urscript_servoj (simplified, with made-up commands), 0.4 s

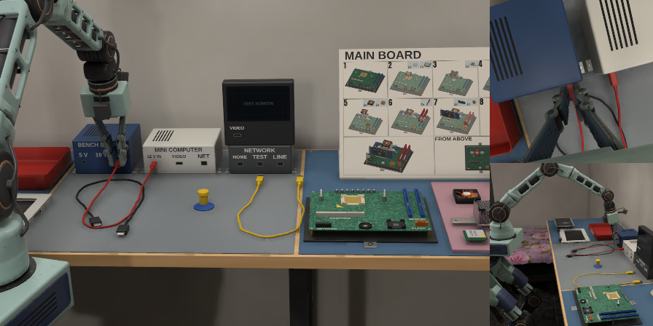R joints -14 46 -5 75 5 45 -7, 684 122 53, 23 4 -97, 24 -97 1, 11. Torso joints 278. Camera -881 -756 682, 88 32 -35, 33 -94 -4
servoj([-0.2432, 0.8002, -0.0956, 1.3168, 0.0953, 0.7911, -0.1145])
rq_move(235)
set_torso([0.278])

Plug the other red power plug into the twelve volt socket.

servoj([-0.2426, 0.7968, -0.0956, 1.3213, 0.0951, 0.7904, -0.1153])
rq_move(212)
